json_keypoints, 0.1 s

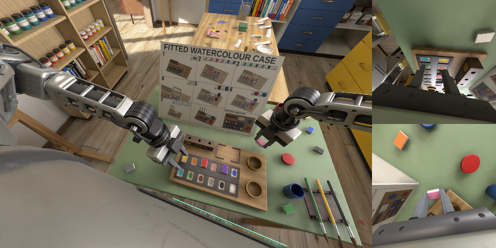R 423 -162 49, 0 0 -100, -56 -83 0, 29. L 249 95 62, -3 -47 -88, 99 -12 3, 42. Base. Head 20 56. Camera 107 25 509, 53 19 -83, 34 -94 0
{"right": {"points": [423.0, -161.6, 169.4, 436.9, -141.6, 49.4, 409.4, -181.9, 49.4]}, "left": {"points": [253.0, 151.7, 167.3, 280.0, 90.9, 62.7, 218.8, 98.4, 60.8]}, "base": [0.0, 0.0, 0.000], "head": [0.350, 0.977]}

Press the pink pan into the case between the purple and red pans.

{"right": {"points": [387.7, -125.9, 174.4, 395.4, -119.5, 54.4, 380.3, -132.6, 54.4]}, "left": {"points": [240.1, 194.4, 170.4, 256.6, 139.3, 60.7, 198.9, 161.0, 58.5]}, "head": [0.347, 0.976]}
